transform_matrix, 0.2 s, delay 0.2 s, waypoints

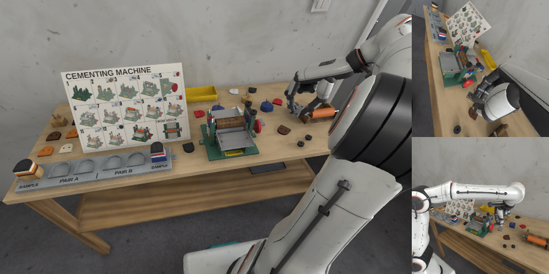R 497 -271 173, 0 3 -100, 72 69 2, 13, tips 22 49 176, 33 84 178, 8 83 178, -14 61 79, -31 59 72. Base. Head -10 46. Camera 21 142 589, 69 -12 -72, -17 -99 0
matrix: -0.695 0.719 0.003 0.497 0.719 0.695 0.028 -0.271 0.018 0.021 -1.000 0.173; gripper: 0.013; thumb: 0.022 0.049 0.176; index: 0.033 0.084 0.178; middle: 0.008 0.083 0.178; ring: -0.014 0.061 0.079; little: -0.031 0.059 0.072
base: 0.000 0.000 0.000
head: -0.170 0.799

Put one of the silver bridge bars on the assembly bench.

matrix: -0.595 0.803 0.002 0.486 0.803 0.595 0.011 -0.340 0.008 0.008 -1.000 0.123; gripper: 0.001; thumb: 0.023 0.064 0.172; index: 0.032 0.077 0.176; middle: 0.009 0.077 0.175; little: -0.030 0.059 0.073
head: -0.167 0.799
